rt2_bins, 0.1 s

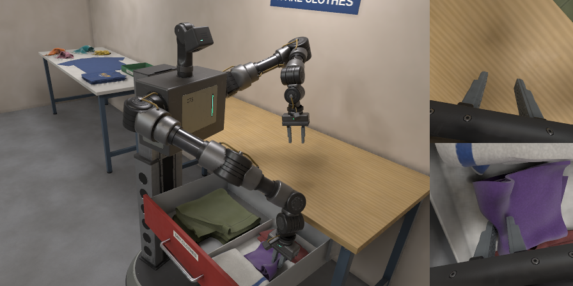R 582 -71 42, -11 3 -99, -98 14 11, 18. L 424 324 358, 20 0 -98, -94 -27 -20, 45. Base. Camera 917 -947 968, -54 72 -44, 79 61 4

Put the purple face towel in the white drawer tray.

0 129 128 128 127 125 127 193 128 128 128 128 128 128 152 128 128 128
